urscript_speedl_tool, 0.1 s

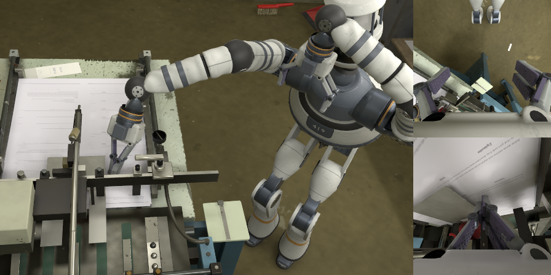R -117 1025 821, -21 84 -50, 92 0 -39, 0. L 354 794 932, 0 100 0, 81 0 -59, 120. Camera 1863, 9 72 68, 99 -13 0

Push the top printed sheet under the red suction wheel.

speedl(in_tool([-0.006, 0.006, 0.004, 0.00, 0.00, 0.00]), a=5) # right
rq_move(254) # right
speedl(in_tool([0.000, 0.000, 0.000, 0.00, 0.00, 0.00]), a=5) # left
rq_move(0) # left
